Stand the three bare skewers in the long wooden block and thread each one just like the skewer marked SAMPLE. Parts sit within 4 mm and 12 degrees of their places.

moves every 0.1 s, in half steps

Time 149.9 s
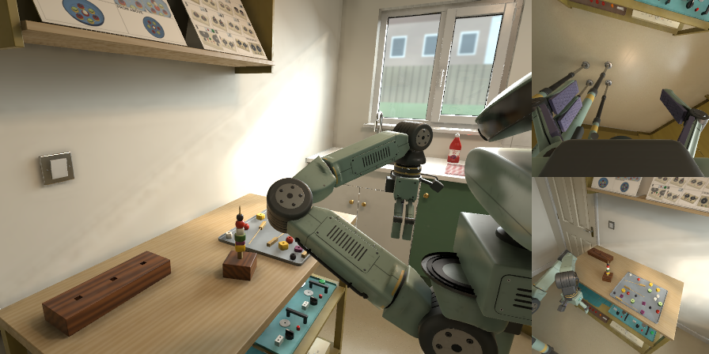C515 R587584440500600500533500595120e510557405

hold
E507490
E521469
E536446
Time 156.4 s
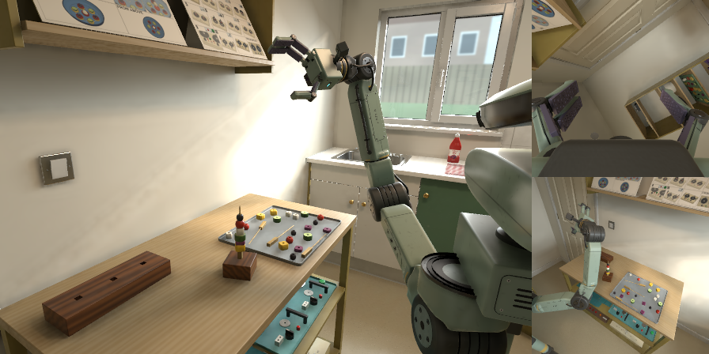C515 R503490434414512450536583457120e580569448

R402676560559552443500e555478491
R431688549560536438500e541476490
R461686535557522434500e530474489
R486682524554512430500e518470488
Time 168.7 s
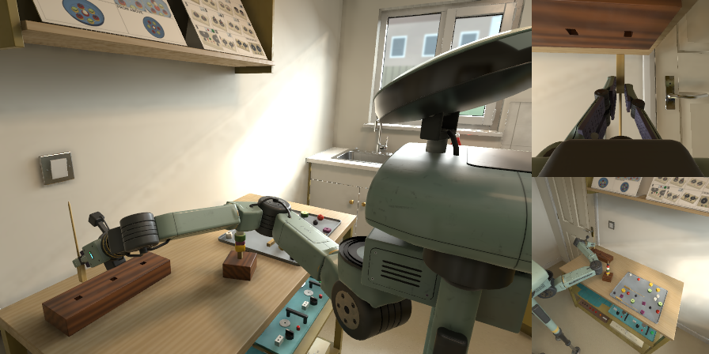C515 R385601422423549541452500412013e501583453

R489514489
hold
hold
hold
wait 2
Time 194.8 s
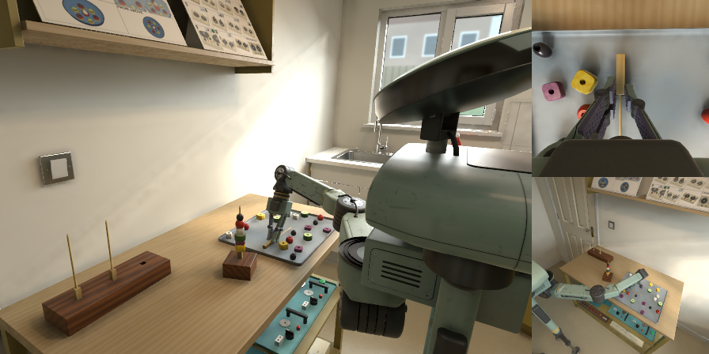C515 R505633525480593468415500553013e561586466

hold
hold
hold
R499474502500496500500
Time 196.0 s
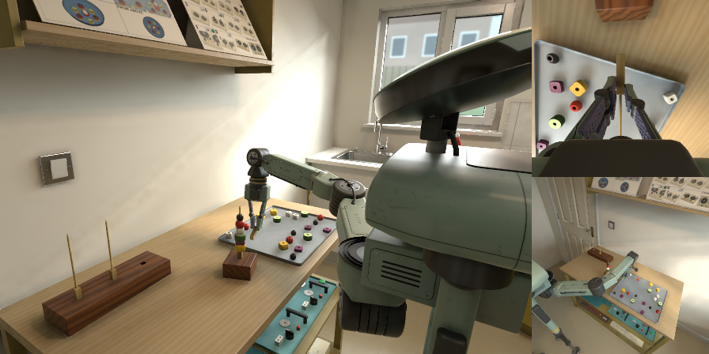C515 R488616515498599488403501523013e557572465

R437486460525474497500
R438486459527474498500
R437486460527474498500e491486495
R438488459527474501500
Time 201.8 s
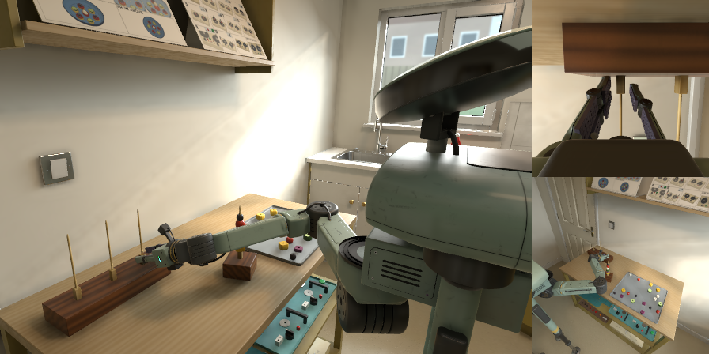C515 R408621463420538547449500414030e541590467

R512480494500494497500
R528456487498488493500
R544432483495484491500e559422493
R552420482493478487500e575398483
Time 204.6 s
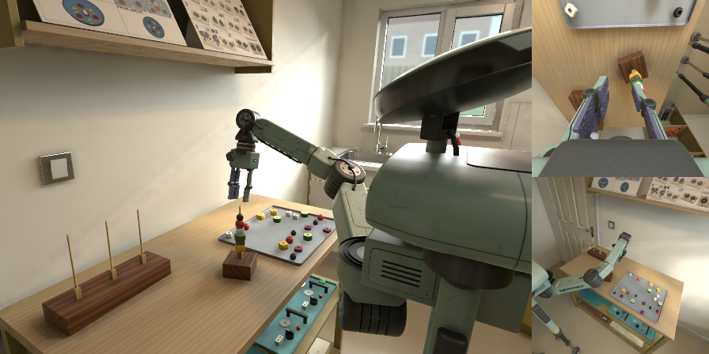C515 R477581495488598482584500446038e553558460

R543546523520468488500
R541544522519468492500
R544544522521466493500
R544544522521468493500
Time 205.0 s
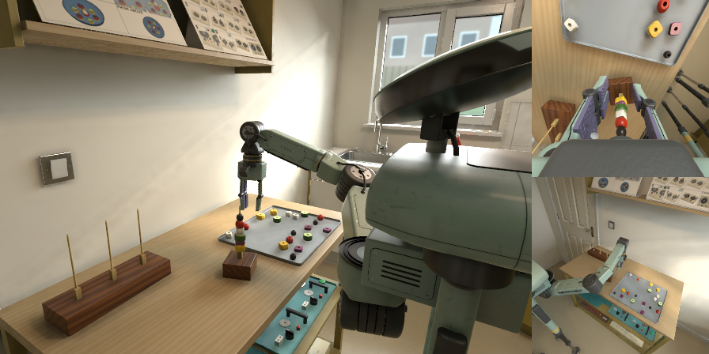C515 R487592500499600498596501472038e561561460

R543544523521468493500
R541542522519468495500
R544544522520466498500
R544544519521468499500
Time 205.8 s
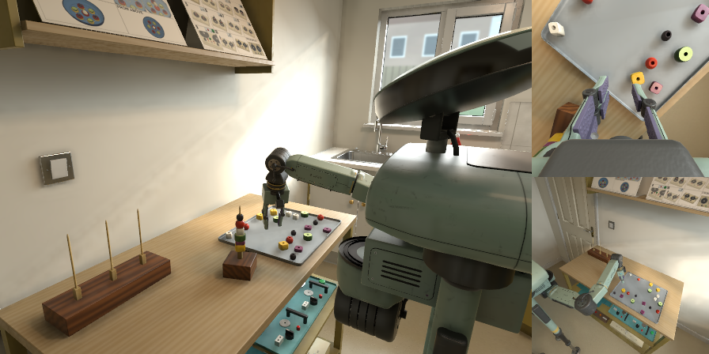C515 R506611510494596528598500520038e588571456

R547544522519468505500
R544544522518470506500
R533534516515476507500
R523522510509484505500
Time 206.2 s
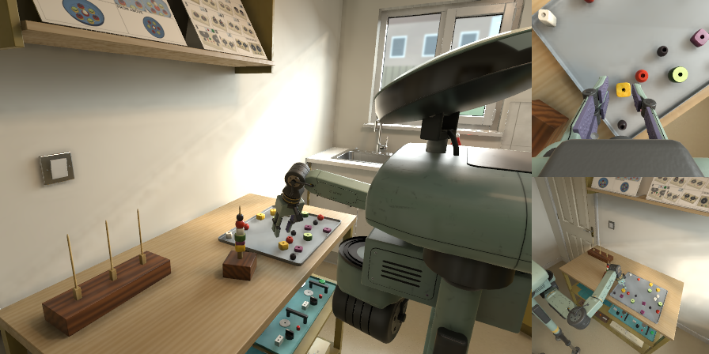C515 R514620514484591537592500540038e602581449

R512510504504492501500
hold
hold
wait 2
R500516500
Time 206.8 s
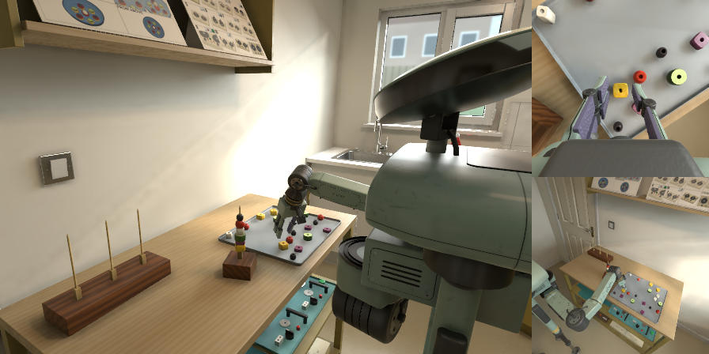C515 R515620514483591538591500542038e604583448

R502532501
R502544501
R501548498
R501544498502498501500
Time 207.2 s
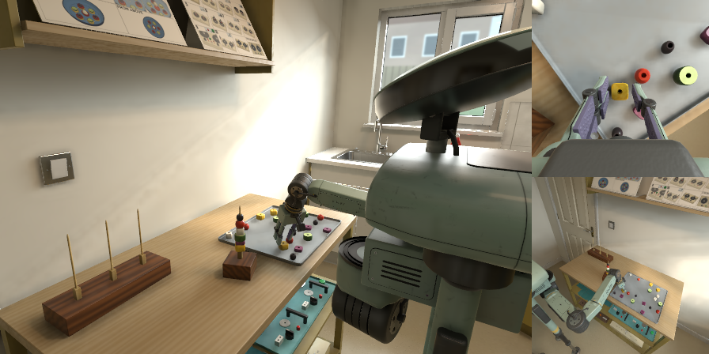C515 R515629514483591538591500542038e605587448

R498532499
R500516500500500500500
hold
R500500500
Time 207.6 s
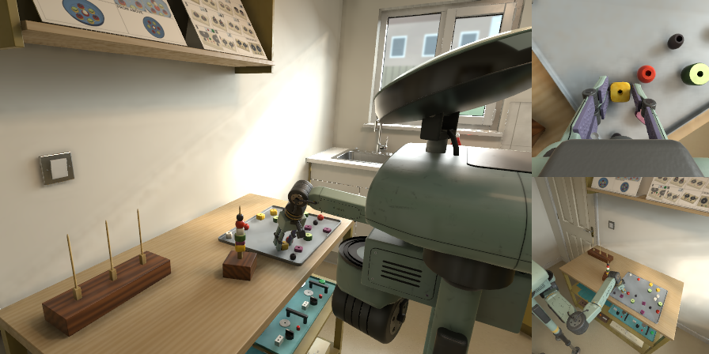C515 R515633514482591538591500542038e605589448

R500500500500500500490
hold
hold
hold
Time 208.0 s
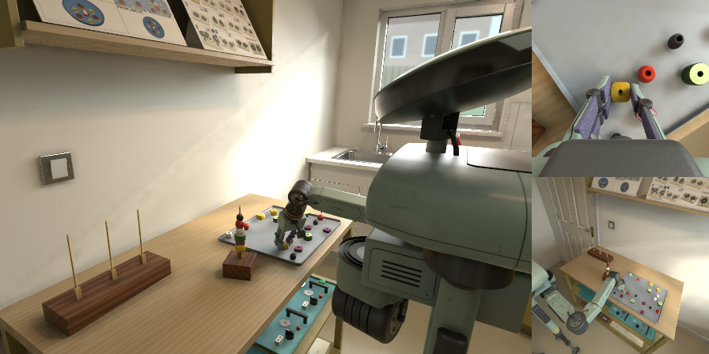C515 R515633514482591538591500542030e605589448

hold
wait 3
R500474500500498500500
R500446500500496500500
R498418499500494500500
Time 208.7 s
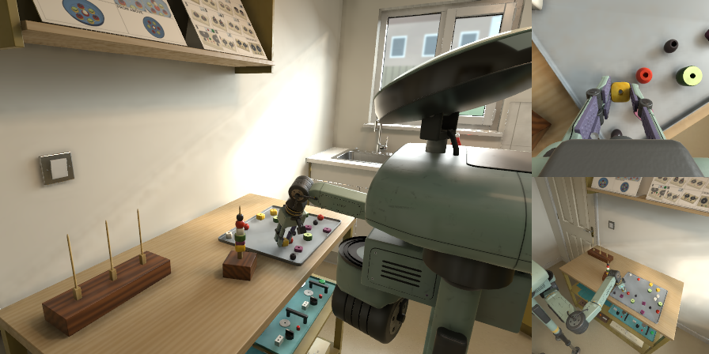C515 R515628514482591538590500543030e605586447

R494398498500492500500
R488388493500492500500
R481388488500492500500
R472394481500490500500
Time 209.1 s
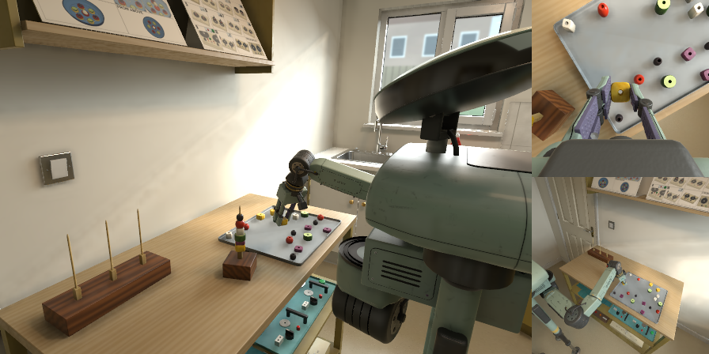C515 R514608513480591537588500548030e602575448

R463396476500488500500
R452406470498488499500
R443414463500490500500
R432426454500490500500
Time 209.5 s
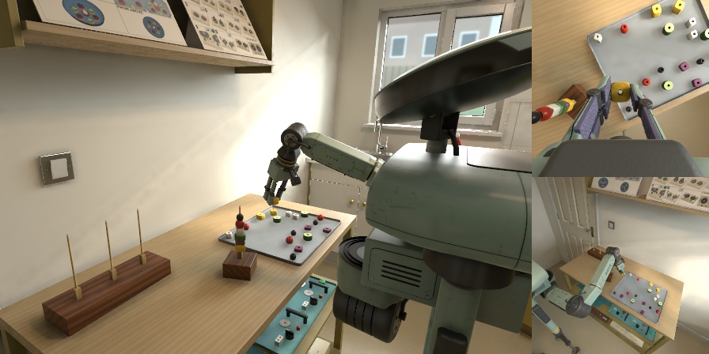C515 R503584506476591535583500556030e593564450

R424438451500488500500
R417448444500488500500
R412460441500490500500e432486525
R409472438500490500500e424502532
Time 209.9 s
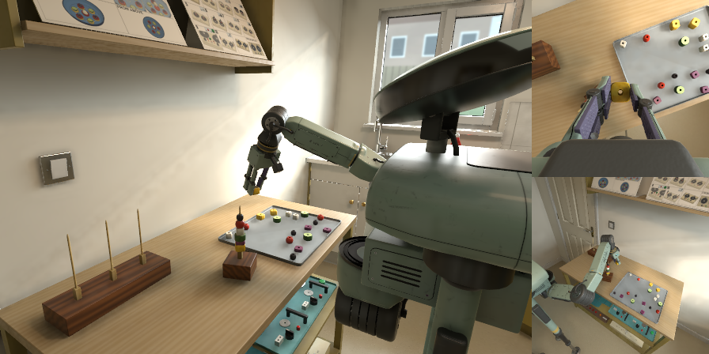C515 R486572494474591533578500562030e581557453

R406484438500490500500
R407492440500490500500
R406494436502490501500
R409498438500490503500
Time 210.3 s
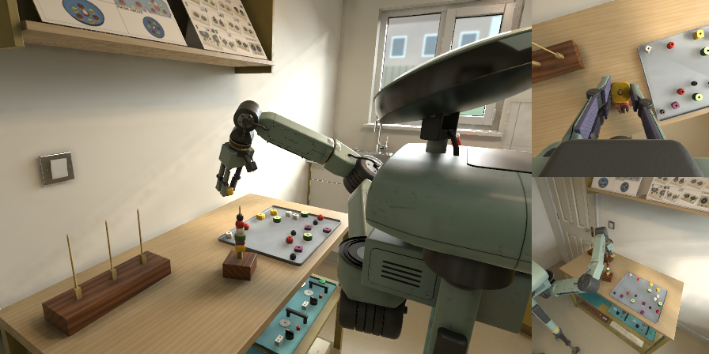C515 R468570482472591531574500567030e564554456

R407500440499490502500e417500511
R404500437500490500500e406510512
R406502436500490500500e408504504
R407500437500492500500
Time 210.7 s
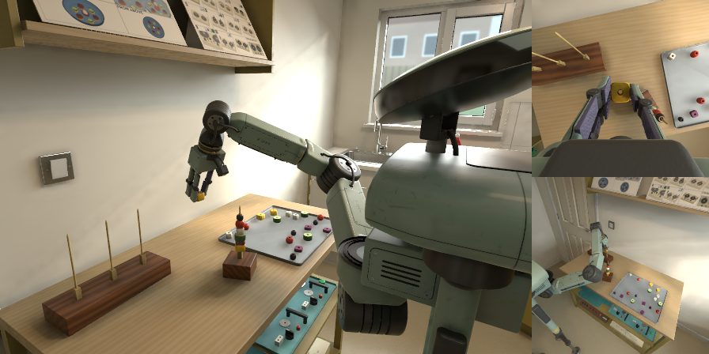C515 R446570467470591529568500573030e546553458

R406498436500492503500
R407500437500490503500
R407500437500490500500e402512482
R407500437500490500500e398518478
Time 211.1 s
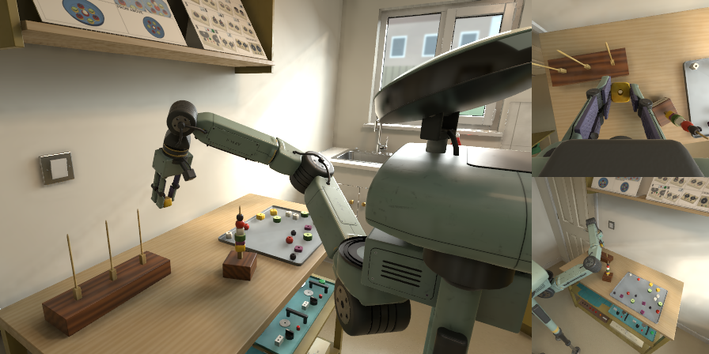C515 R428570455468591527564500577030e525552454

R404502437500490503500
R406500438500492503500
R407498437502492501500
R407500437502490501500
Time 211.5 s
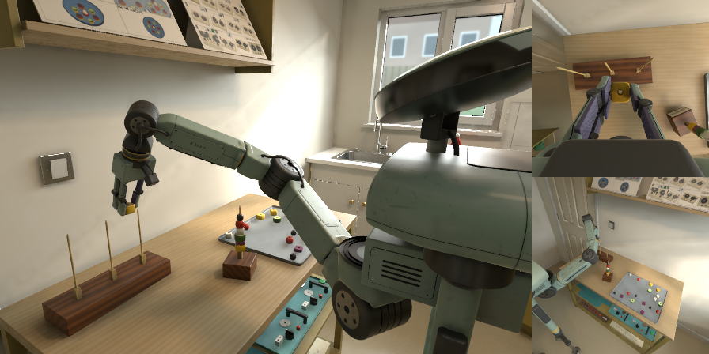C515 R405570440466591524558500581030e505552445

R407500437500490503500
R407498440500490503500
R409498441502492501500
R429500454502494501500
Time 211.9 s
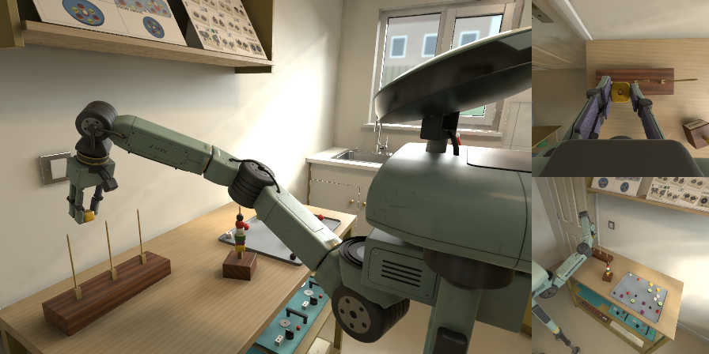C515 R386570426465591522553500585030e487552429

R452500470500496503500
R476498486500496503500
hold
hold
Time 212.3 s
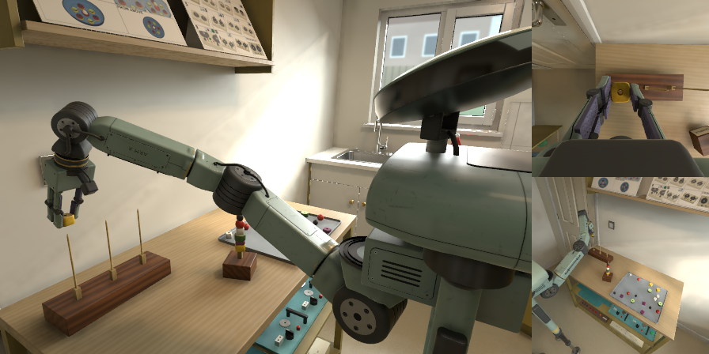C515 R379570422464591521550500586030e482553422

hold
hold
hold
R499518502
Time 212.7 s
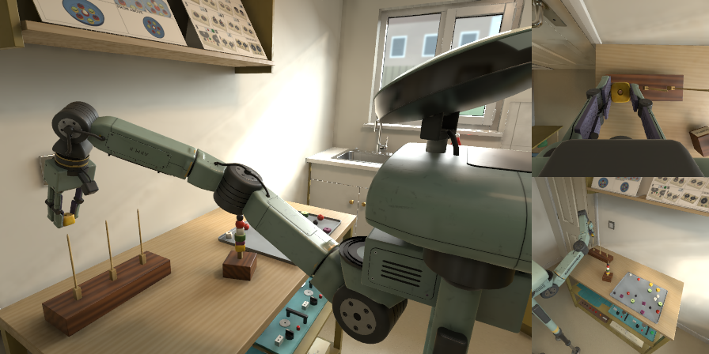C515 R379570422463591521550500586030e482553423

R499536502
R499540502
R500536500
R501540498
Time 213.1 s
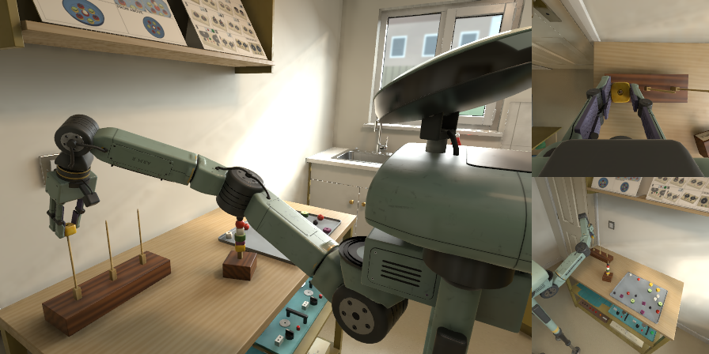C515 R379577422463591521550500586030e483556427

R500550500
R499564502
R500576500
R501580498500500503500
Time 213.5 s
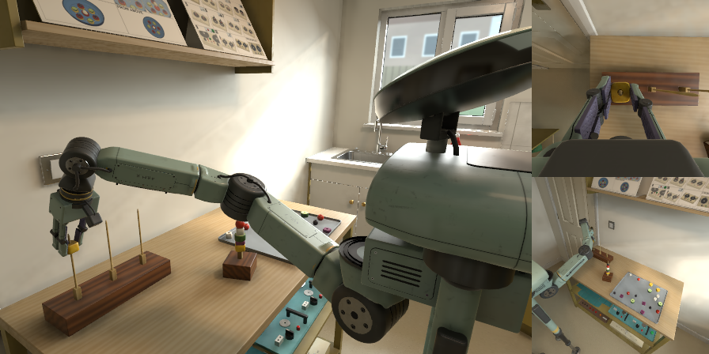C515 R379591422463591521550500586030e485562432

R501582498502500504500e510544533
R502578501502500504500
R500578500
R500562500
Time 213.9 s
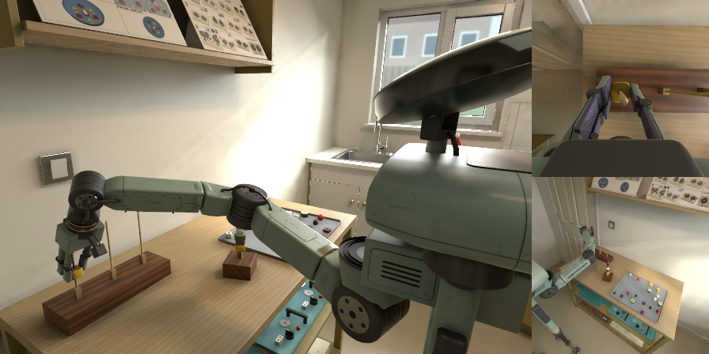C515 R379608422461589522550500586030e486571438

R500542500500500500500
R500522500
R500508500
hold
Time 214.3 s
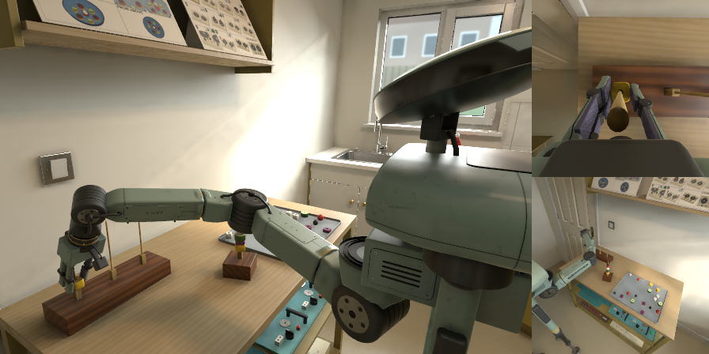C515 R379614422461589523550500586030e487573439

hold
hold
R500498500500500500513
hold
hold
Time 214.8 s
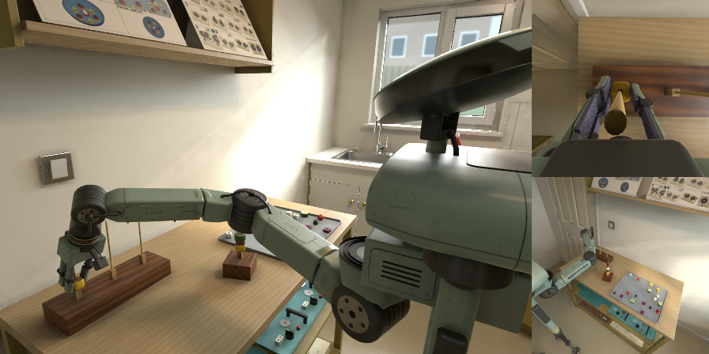C515 R379614422461589522550500586035e487573439

hold
hold
hold
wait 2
R523496487500502500500
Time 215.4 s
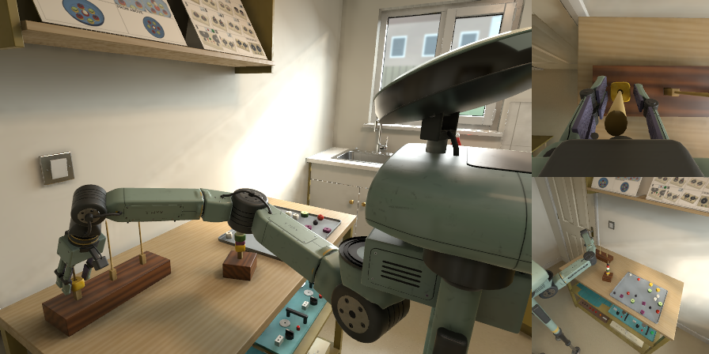C515 R379614422461589523550500586043e487573439

R547492473500506500500
R573484463500508500500
R591482462500510500500
R604484485498516499500
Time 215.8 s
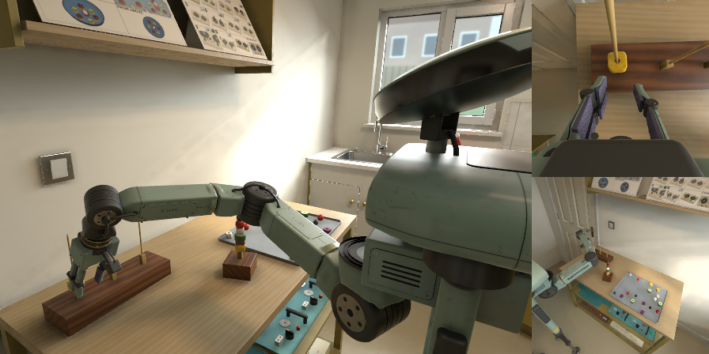C515 R393611415461589525555500584043e494569445

R607486513498520496500e565484541
R609490533498524496500e572488541
R609490540498524496500e577488541
R606490543498524496500
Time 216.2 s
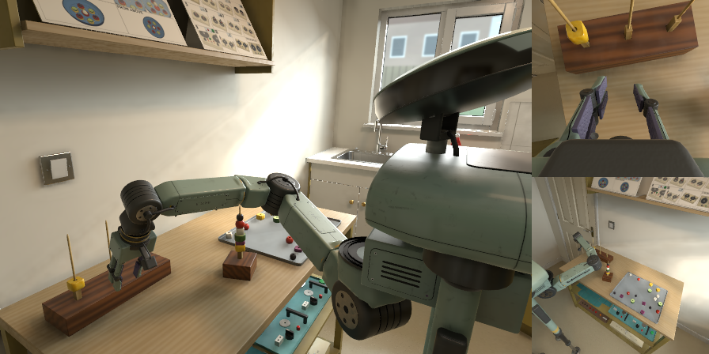C515 R413609419466589529566501575043e510566454

R606490546500526497500
R605492545498524496500
R608490544497524498500
R606490543497524498500
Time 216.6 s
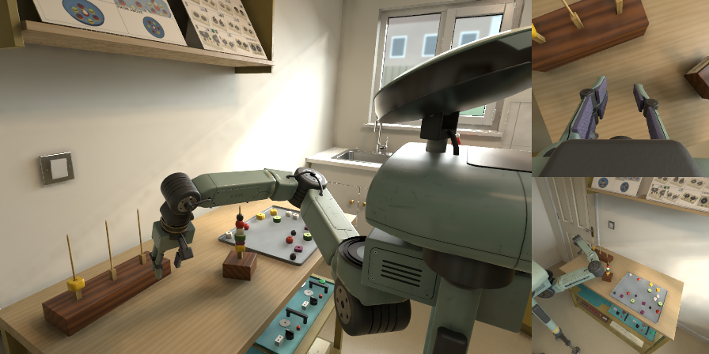C515 R439606429473590534579501561043e529563460

R606490543498524496500
R606490546500526497500e594502510
R606490546500526497500e593510508
R605492545497524498500e598510501
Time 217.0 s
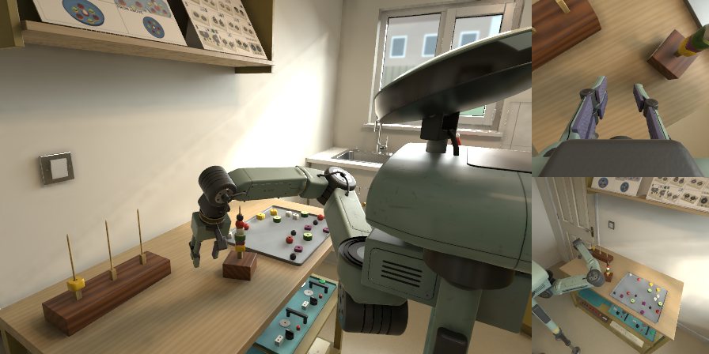C515 R461604439480590538589501546043e549564463

R604492546497524498500e603504492
R606494550497526498500e617484475
R603498553498526499500e614488468
R597500558500526497500e602504471
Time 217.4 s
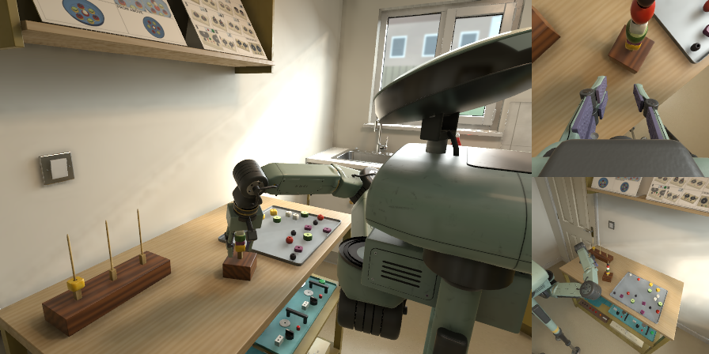C515 R480603448486591539595501532043e574563459

R594506564497526498500e593516469
R591510572497528498500e596496453
R584512574498526499500e584494452
R576516578498526499500
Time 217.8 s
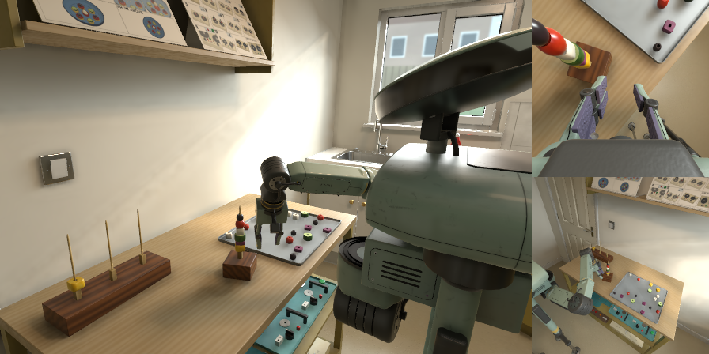C515 R503605464495592539599501510043e594565450

R572522583498526499500
R566526588500526500500
R561528591501526498500
R554532593500526500500
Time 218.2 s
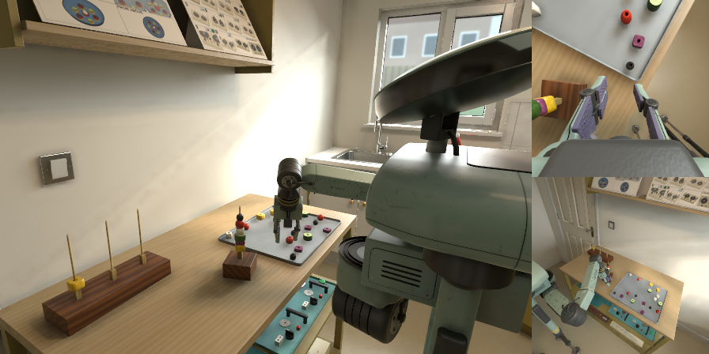C515 R517610482503592538600500491043e603570445

R548536597500524500500
R543538597500524500500
R535538591500522500500
R524532573500516500500
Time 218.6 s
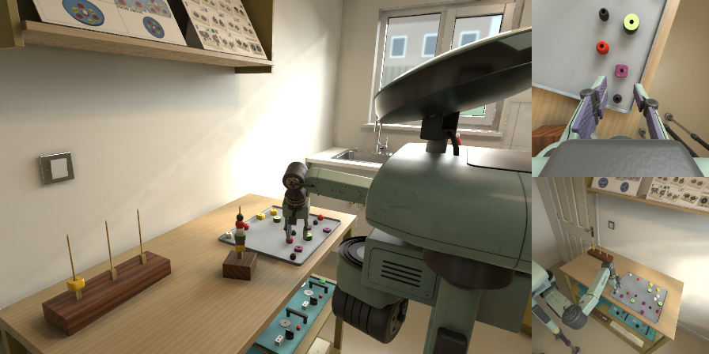C515 R526617500509593536597500476043e603574446

R516522554501512498500
R507510526
R501502508
hold
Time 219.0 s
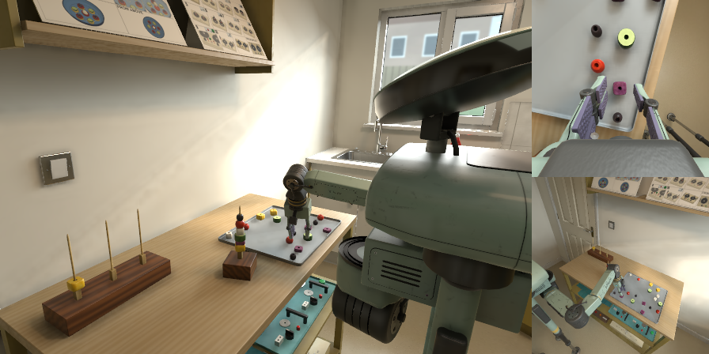C515 R529621510512593535595500469043e602575448

hold
hold
hold
R497514500
R497530500500498500500
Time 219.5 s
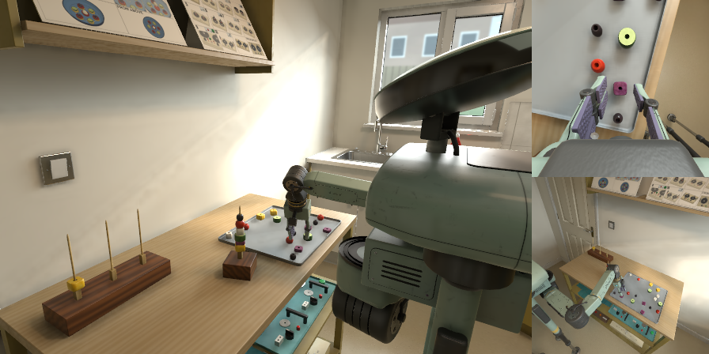C515 R529622510512593536595500469043e602576448

R499544502
R500548500499498502500
R500542500e507528501
R500532500e503526502
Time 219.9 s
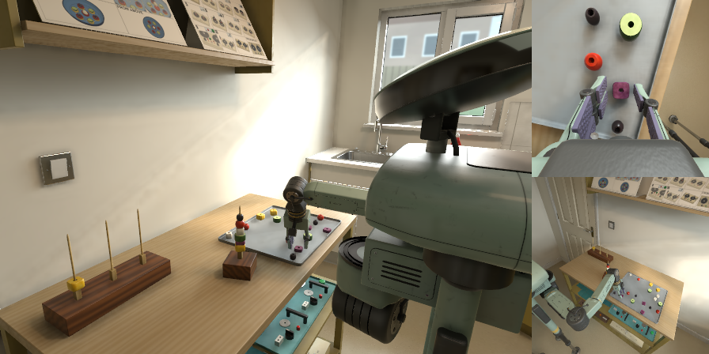C515 R529631510511593535595500470043e603581448

R500516500e502512501
hold
hold
R500500500500500500484
hold
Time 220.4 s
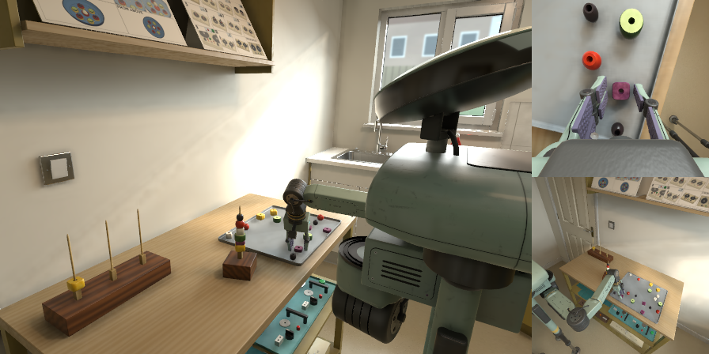C515 R529633510511593535595500470043e603582449

hold
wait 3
R500500500500500500497
hold
hold
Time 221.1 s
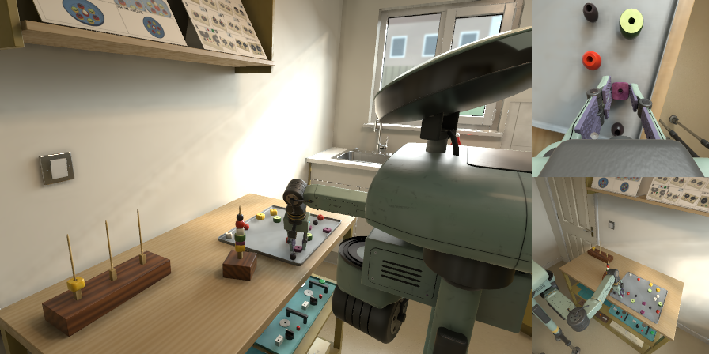C515 R529633510511593535595500470029e603582449

hold
hold
R500476500500498500500
R500448497500496500500
R498424480500490500500
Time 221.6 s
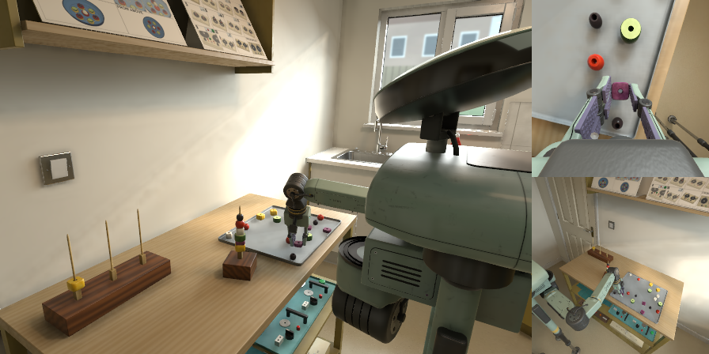C515 R528626509510593536596500472029e603580448

R493416457500486500500
R487428429500482500500
R478450409500480500500
R470464400500478500500
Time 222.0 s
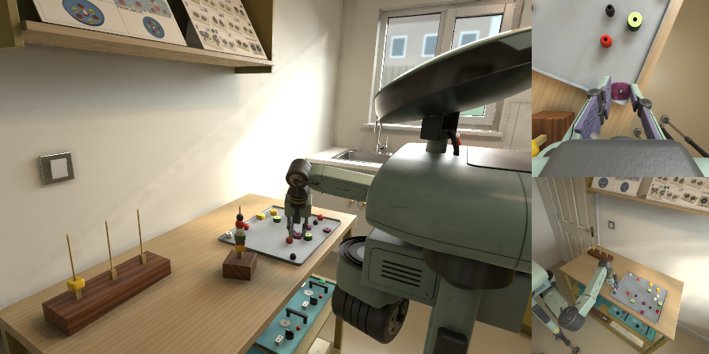C515 R525612493505593537599500486029e606572443

R461466401500478500500
R450466405498476499500e484484508
R441466410498476499500e471480518
R429468419497476500500
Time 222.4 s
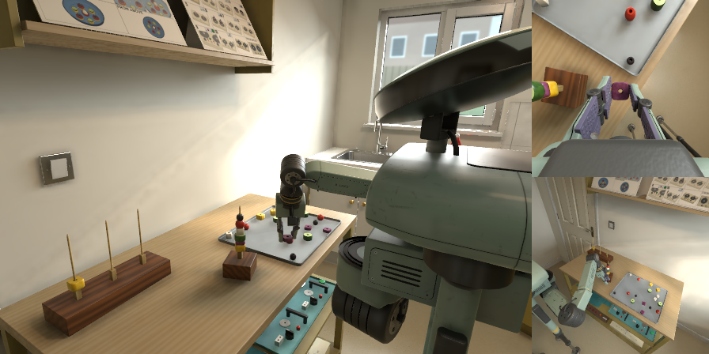C515 R514605473499592538600500503029e604568444

R423468424497476500500
R415468430498474499500
R410470439500476500500
R403470446499476502500
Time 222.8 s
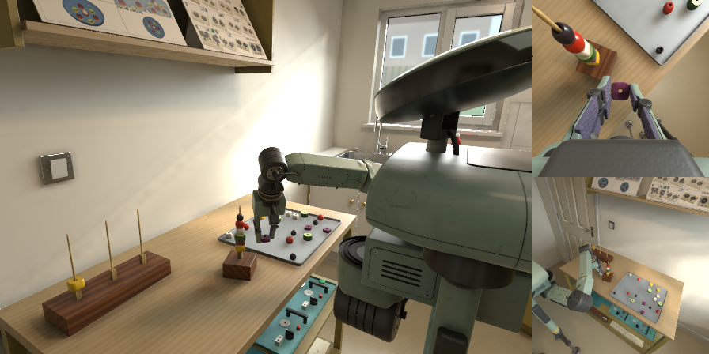C515 R495598459492593537598500521029e590560450

R402474453499476502500
R399474461499478502500
R396474464499478502500
R394474467500478500500e394490521
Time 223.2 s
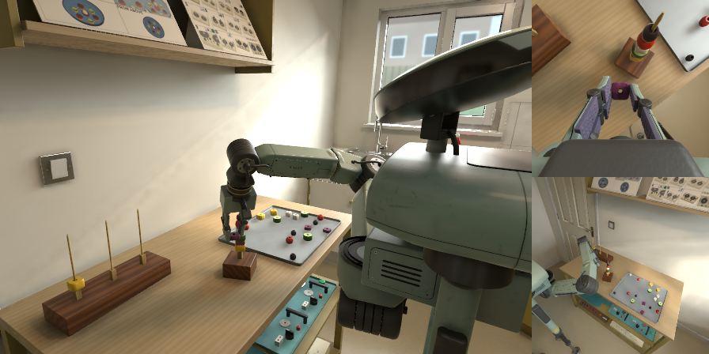C515 R474592450486593535593500537029e569553455

R397476469500480500500e390508523
R395478468500478503500
R395478468500478503500
R392474469502478501500
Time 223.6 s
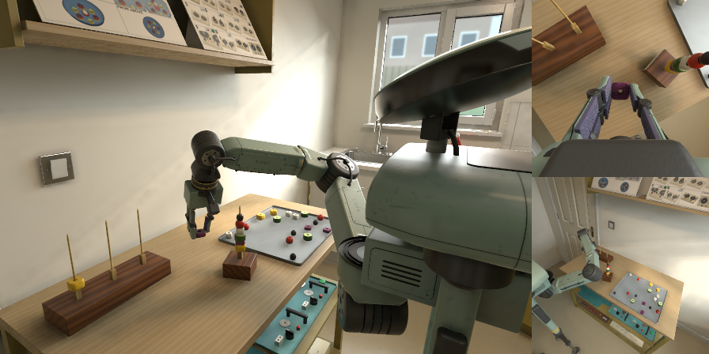C515 R451587444481593532586500552029e546553457

R397476469502480501500
R397476469500480503500e407498482
R395474468500478503500e396520484
R395478471502478501500e399522479
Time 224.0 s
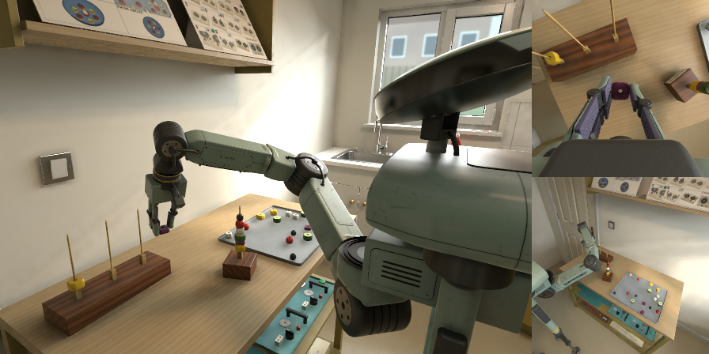C515 R428581437476593528577500564029e524552454

R394478470502478501500
R397476469500478503500
R395474468500478503500
R393476471500480503500
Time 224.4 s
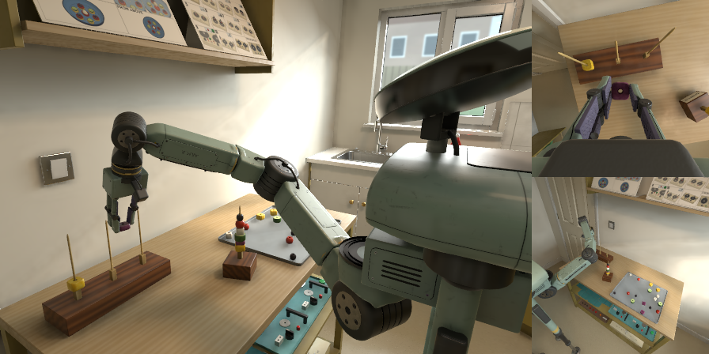C515 R406576430473593524566500575029e504553444

R394476470502480501500
R395476471502478501500
R400476472502480504500
R422482479502484504500
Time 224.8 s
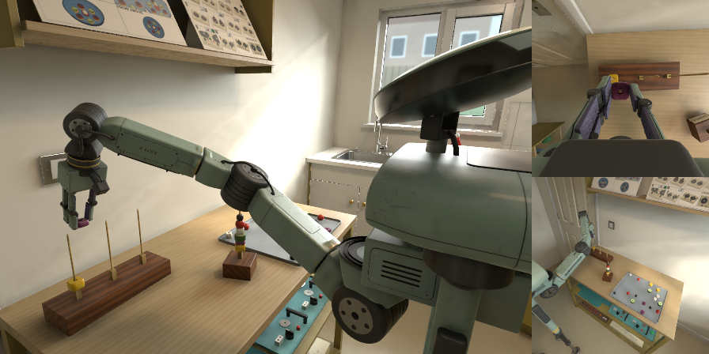C515 R384571423469593519554500584029e486553427

R444486487502488504500
R472492496
hold
hold
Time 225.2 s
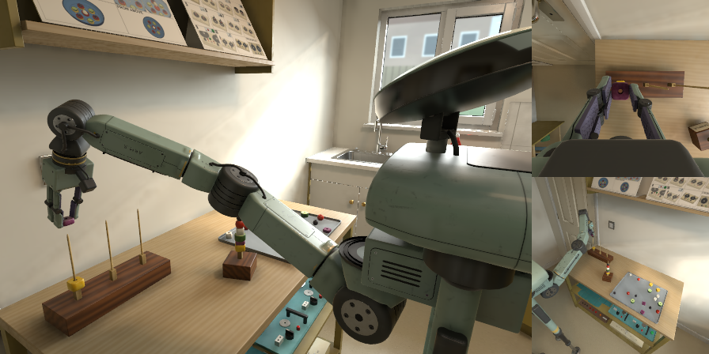C515 R379570422468593519551500586029e480553419

hold
R499500502
hold
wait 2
R500520500
